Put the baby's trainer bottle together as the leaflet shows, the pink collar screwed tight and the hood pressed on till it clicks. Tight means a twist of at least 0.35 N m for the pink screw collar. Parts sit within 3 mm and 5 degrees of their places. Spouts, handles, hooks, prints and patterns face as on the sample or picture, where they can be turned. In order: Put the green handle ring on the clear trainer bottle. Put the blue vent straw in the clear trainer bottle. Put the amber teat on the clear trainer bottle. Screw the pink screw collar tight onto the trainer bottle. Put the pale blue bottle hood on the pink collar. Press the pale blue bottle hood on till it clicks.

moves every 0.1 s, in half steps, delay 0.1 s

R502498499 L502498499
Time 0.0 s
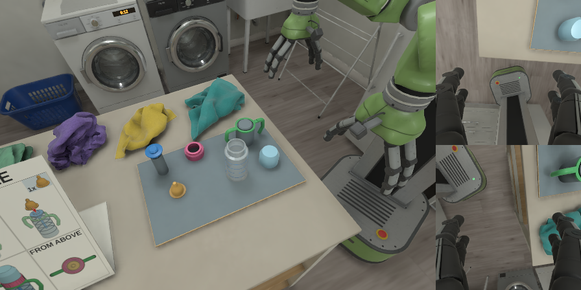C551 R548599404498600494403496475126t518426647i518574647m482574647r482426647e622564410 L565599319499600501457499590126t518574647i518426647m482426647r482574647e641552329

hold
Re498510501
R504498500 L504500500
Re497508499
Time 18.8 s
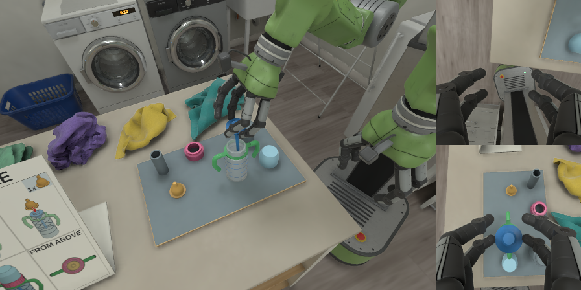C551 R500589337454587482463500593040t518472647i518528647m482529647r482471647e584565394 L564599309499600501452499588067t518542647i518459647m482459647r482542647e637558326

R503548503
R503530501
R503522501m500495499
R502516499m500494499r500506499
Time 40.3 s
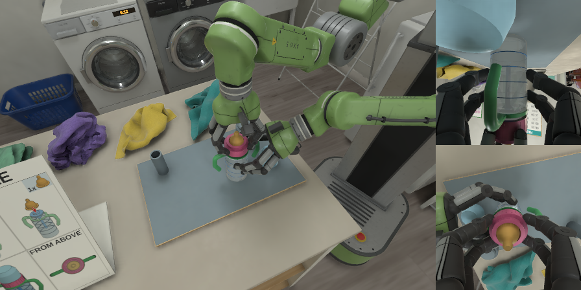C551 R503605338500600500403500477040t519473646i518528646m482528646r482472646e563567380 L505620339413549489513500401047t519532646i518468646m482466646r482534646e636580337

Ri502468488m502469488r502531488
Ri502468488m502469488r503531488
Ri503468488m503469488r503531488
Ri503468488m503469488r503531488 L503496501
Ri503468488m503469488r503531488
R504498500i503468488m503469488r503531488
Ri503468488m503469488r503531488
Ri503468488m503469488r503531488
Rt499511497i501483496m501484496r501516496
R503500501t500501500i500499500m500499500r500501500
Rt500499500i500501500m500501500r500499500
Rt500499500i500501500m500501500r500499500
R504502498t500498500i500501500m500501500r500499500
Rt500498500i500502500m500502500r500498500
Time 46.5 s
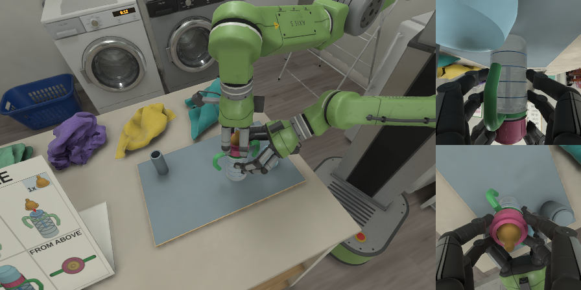C551 R504605338500600500525500597041t519472646i518529646m482528646r482473646e566551383 L505620339413548489513500401047t519531646i518468646m482466646r482534646e636580337

R504498500501606502500
R504498500500606500500
R504500500499606498500
R503498501500606500500 Lt499478494i501533489m501534489r501466488
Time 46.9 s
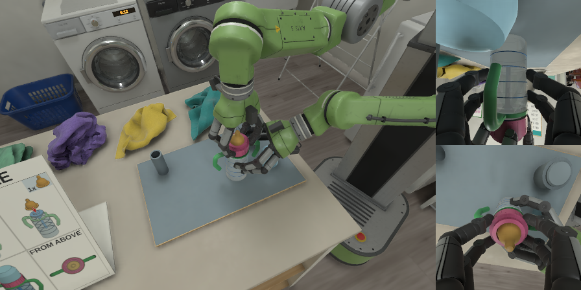C551 R503605338499600500587501549041t519472646i518529646m482528646r482473646e566556383 L505620339413548489513500401047t519531646i518468646m482466646r482534646e636580337

R504498500500606500500 Li501533489m501534489r501466488
R504498500499606498500 Li501533489m501534489r501466488
R504498500499606498500 Li501533489m501534489r501466488
R504498500499606498500 Li501533489m501534489r501466488
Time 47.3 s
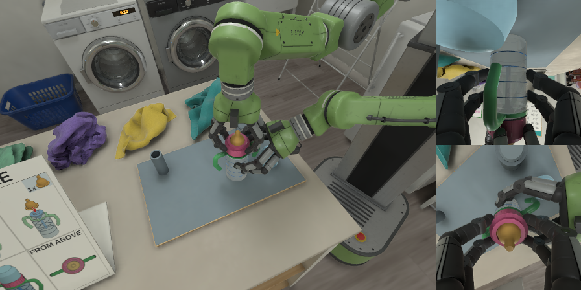C551 R503605338499600500596501472041t519472646i518529646m482528646r482473646e566559382 L505620339413549489513500401048t518532646i518468646m482466646r482534646e636581337

R504498498499606498500e493506494 Li501533489m501534489r501466489
R504498498499606498500 Li501532489m501534489r501466488
R504498500499606498500
R504498500499606498500
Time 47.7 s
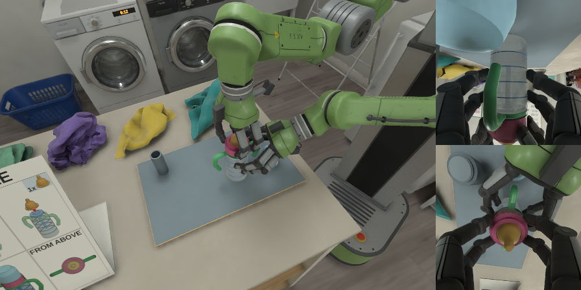C551 R503605338499600500537500407041t519472646i518529646m482528646r482473646e565563382 L505620339413549489513500401048t518532646i518468646m482466646r482534646e636581337

R504498498499604498500
R504498498500588500500
R504498498500570500500
R504498500499560498500
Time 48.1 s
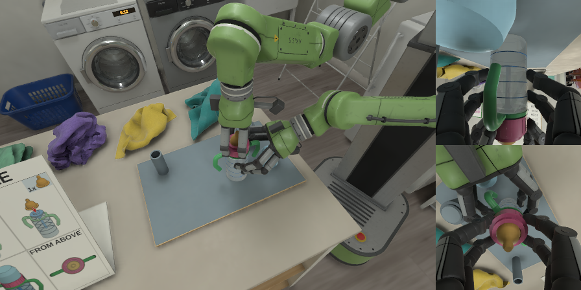C551 R503605338499600500468500405041t519472646i518529646m482528646r482473646e564565381 L505620339413549489513500401048t518532646i518468646m482466646r482534646e636581337

R504498500499556498500
R504498500500554500500
R504498500500552500500
R504496498498552501500
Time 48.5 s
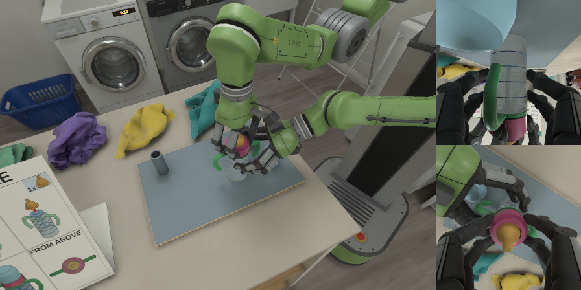C551 R503605339499600501435500424041t519472646i518529646m482528646r482473646e564566381 L505620339413549489513500401048t518532646i518468646m482466646r482534646e636581337

R504498498498550501500
R504498498499532498500
Lt500477493i501531490m501533490r501465488
Li501530491m501532491r501465488
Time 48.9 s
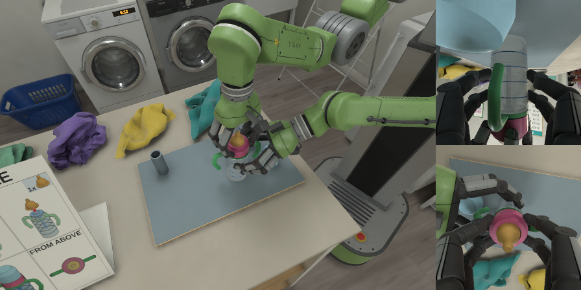C551 R504605338499600500415499447040t519472646i518529646m482528646r482473646e564567381 L505620339413548490511500401047t518533647i518469645m482467645r482535647e636581337

hold
Rt500517495i501475492m501476493r501524492 Lt500482495i501523494m501524494r501473492
R504498500t500506498i500491498m500492498r500508498 Lt500494499i500508499m500509499r500490499
Rt500499500i500501500m500501500r500499500 Lt500501500i500499500m500500501r500501500
Rt500499500i500501500 Lt500501500m500499500r500501500
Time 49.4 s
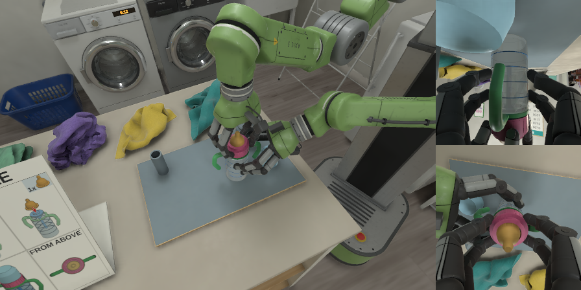C551 R504605338499600500415500448042t519471646i518530646m482530646r482473646e564567381 L505620339413548490511500401049t518534647i518469645m482467646r482537647e636581337

R503500501t500498500i500501500m500501500r500498500 Lt500501500i500498500m500498500r500501500
Rt500498500i500501500r500498500 Lt500501500i500498500m500498500r500501500
Rt500495500i500505500m500504500r500493500 Lt500505499i500493500m500495500r500505499
Rt500492500i500509500m500508500r500489500 Lt500511500i500486501m500488501r500510500
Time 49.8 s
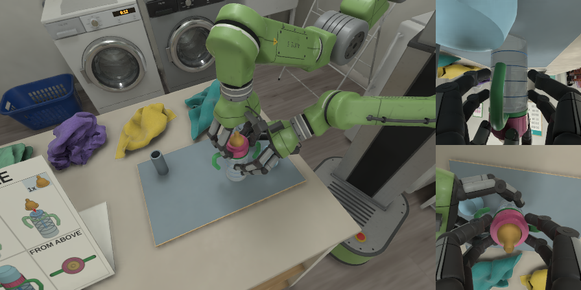C551 R503605338500600500414500449047t519469646i518532647m482532646r482470646e563567381 L505620339413548489512500401054t518536647i518466645m482464646r482538647e636581337

Rm500508500r500492500 Lt500509500i500488501m500491501r500507500
Ri500504500m500504500 Li500493501
R504490498
R504468500e499474498 Le498502501
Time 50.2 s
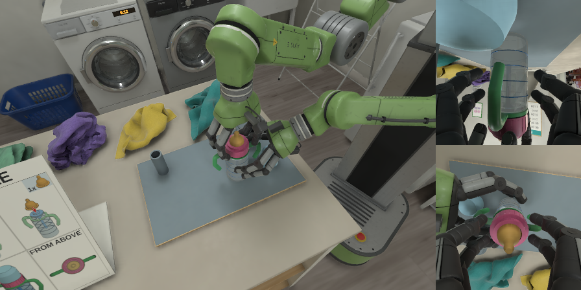C551 R504605338500600500414500449062t519462646i518540647m482539646r482462646e564567381 L505620339413548489513500401075t518546647i518454647m482454647r482546647e636581337

R505444502501496502500e499454498 L507498501e498504501
R513428505499480503500e506444504 L525494503e522506500
R522428506499462503500e515442509 L548492506e542512498
R530444509499450503500e523448514 L571488509e566518496
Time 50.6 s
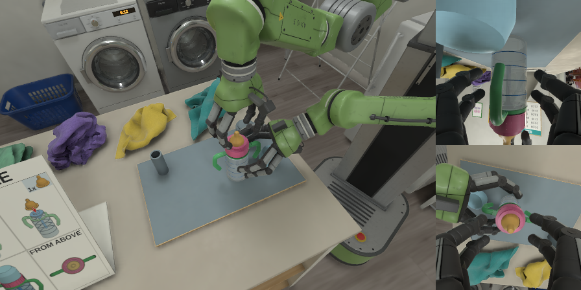C551 R505593339499600499420498440062t519461646i518540647m482539646r482461646e564559381 L508619339413548489513500401076t518546647i518454647m482454647r482546647e638582337

R532464510500444504500e529458518 L584488510t501500500e578518494
R530482509500444504500 L589488506
R528490510500444504500 L591490501
R528498510500444504500e531488522 L589492491501502502500e549508493
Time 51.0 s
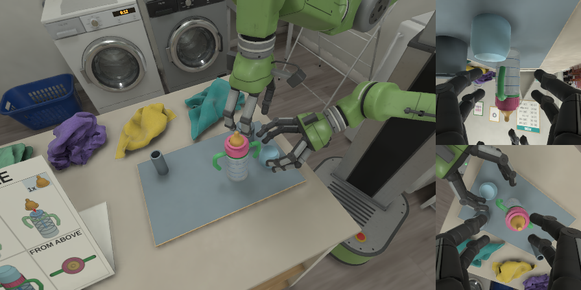C551 R511587341496600498451496413062t519461646i518540647m482539646r482461646e571551385 L526617341413549489513500401076t519546647i518454647m482454647r482546647e654585336

R528502510500444504500 L587496481501506502500
R528504510500444504500 L589498474499508503500
R529506512500444506500 L584498474498506501500
R531512511500444506500 L567498479500504500500
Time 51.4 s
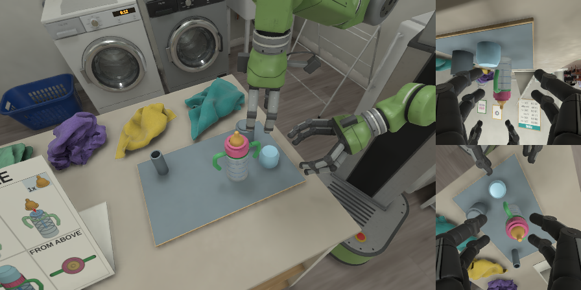C551 R517588343494600495492494400062t519461646i518540647m482539646r482461646e578550390 L545616337413548493508500400076t519546647i518454647m482454647r482546647e674586333

R529518512502444506500e528524521 L548500484500504500500
R529528512503444507500 L525500492
R526540511503446507500
R526556511503446507500 L500500500
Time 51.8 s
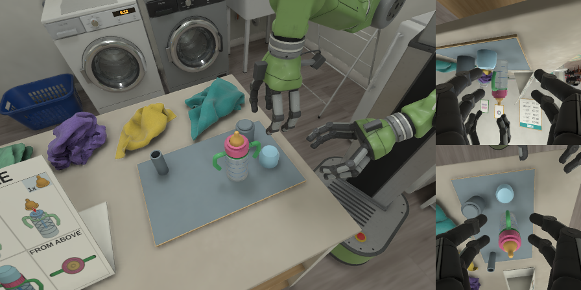C551 R523593346491599493535497406062t519461646i518540647m482539646r482461646e585554395 L554616334413548495506500400076t519546647i518454647m482454647r482546647e685585332

R526574511502450506500
R521586509500462504500
R514590507500476504500
R508576503501488502500
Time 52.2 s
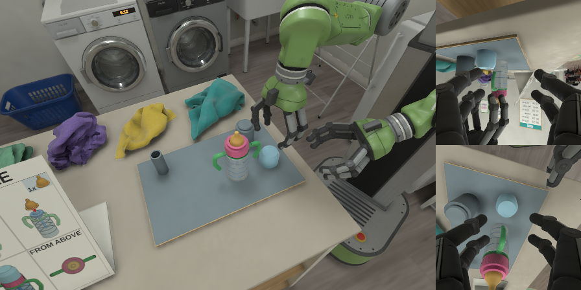C551 R527610347490599491563500423062t519461646i518540647m482539646r482461646e592561400 L554616334413548494506500400076t519546647i518454647m482454647r482546647e685585333

R503556501
R501530502
hold
hold
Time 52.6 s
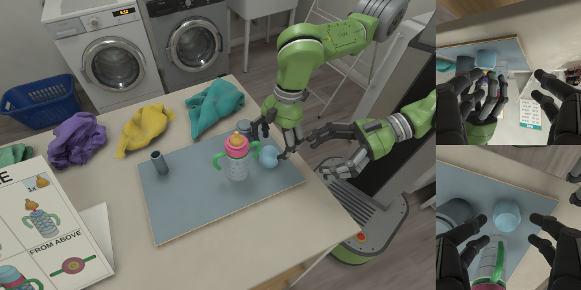C551 R528620348490599491566500425062t519461646i518540647m482539646r482461646e594566402 L554616334413548494506500400076t519546647i518454647m482454647r482546647e685585333

L503498501
R502502499t500503500i500497500m500497500r500503500
R498522501i500496500m500496500r500504500
R496542502t500510499i500485498m500485498r500515498
